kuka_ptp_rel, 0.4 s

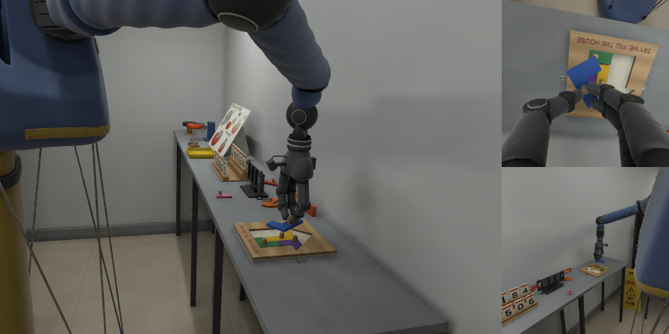R joints 93 76 -110 120 -72 -8 51, 562 -494 959, 3 4 -100, 16 99 5, 9, tips 0 -15 176, 15 12 178, -15 20 178. Torso joints 836. Base. Camera -12 -1251 1321, 49 84 -25, 87 -49 5

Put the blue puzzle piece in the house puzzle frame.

PTP_REL {A1 -3.33, A2 -4.72, A3 0.87, A4 4.51, A5 1.04, A6 -4.85, A7 37.41}
GRIP(0.0)
SET_torso({t1 2.8})
